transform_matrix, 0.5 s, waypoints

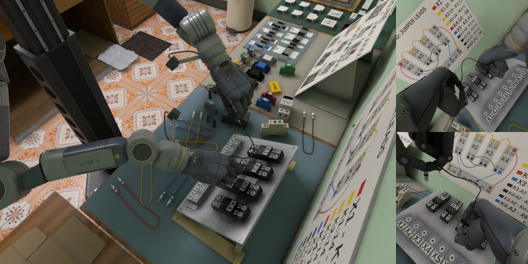R 599 -21 112, 32 35 -88, 88 24 41, 10, tips 17 29 106, 17 65 108, 6 43 74, -10 40 66, -22 40 59. L 553 84 203, 29 -5 -96, -88 37 -29, 0, tips 18 -39 106, 19 -50 108, 7 -45 63, -10 -43 56, -22 -42 51. Base. Camera 746 -315 734, -37 46 -80, 82 58 -5
right matrix: -0.353 0.880 0.318 0.599 0.907 0.239 0.347 -0.021 0.230 0.411 -0.882 0.112; gripper: 0.010; thumb: 0.017 0.029 0.106; index: 0.017 0.065 0.108; middle: 0.006 0.043 0.074; ring: -0.010 0.040 0.066; little: -0.022 0.040 0.059
left matrix: -0.367 -0.884 0.290 0.553 -0.928 0.369 -0.047 0.084 -0.065 -0.286 -0.956 0.203; gripper: 0.000; thumb: 0.018 -0.039 0.106; index: 0.019 -0.050 0.108; middle: 0.007 -0.045 0.063; ring: -0.010 -0.043 0.056; little: -0.022 -0.042 0.051
base: 0.000 0.000 0.000

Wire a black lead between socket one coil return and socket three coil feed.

right matrix: -0.354 0.880 0.318 0.599 0.907 0.239 0.348 -0.020 0.230 0.412 -0.882 0.109; gripper: 0.001; thumb: 0.017 0.034 0.106; index: 0.019 0.057 0.108; ring: -0.010 0.040 0.065
left thumb: 0.019 -0.049 0.101; index: 0.021 -0.041 0.101; little: -0.021 -0.042 0.051
